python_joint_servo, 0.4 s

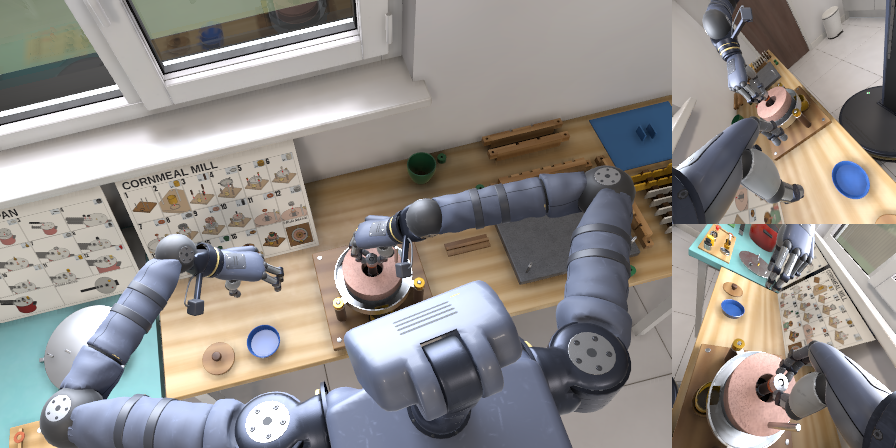R joints 83 35 -98 117 62 -48 29, 443 3 186, 0 0 -100, 47 88 0, 18, tips 14 31 123, 24 65 124, 6 63 124, -10 43 56, -22 42 51. L joints 70 73 -78 111 114 -65 -61, 422 259 212, 0 0 -100, 0 100 0, 70, tips 15 -4 125, 23 -90 126, 7 -89 126, -10 -40 66, -21 -39 60. Torso joints 748. Base. Camera -73 90 1307, 48 -2 -88, -21 -97 -9
right.servo_j([1.449, 0.607, -1.719, 2.037, 1.082, -0.835, 0.502])
right.gripper.move(0.018)
right.move_thumb(0.014, 0.031, 0.123)
right.move_index(0.024, 0.065, 0.124)
right.move_middle(0.006, 0.063, 0.124)
right.move_ring(-0.010, 0.043, 0.056)
right.move_little(-0.022, 0.042, 0.051)
left.servo_j([1.225, 1.279, -1.359, 1.934, 1.997, -1.131, -1.073])
left.gripper.move(0.070)
left.move_thumb(0.015, -0.004, 0.125)
left.move_index(0.023, -0.090, 0.126)
left.move_middle(0.007, -0.089, 0.126)
left.move_ring(-0.010, -0.040, 0.066)
left.move_little(-0.021, -0.039, 0.060)
torso.move(0.748)
base.move(0.000, 0.000, 0.000)

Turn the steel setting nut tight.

right.servo_j([1.335, 0.453, -1.642, 2.141, 0.662, -1.417, 1.411])
right.gripper.move(0.003)
right.move_thumb(0.021, 0.066, 0.106)
right.move_index(0.021, 0.047, 0.118)
right.move_middle(0.006, 0.048, 0.117)
right.move_ring(-0.010, 0.043, 0.055)
left.servo_j([1.223, 1.281, -1.360, 1.932, 1.998, -1.130, -1.078])
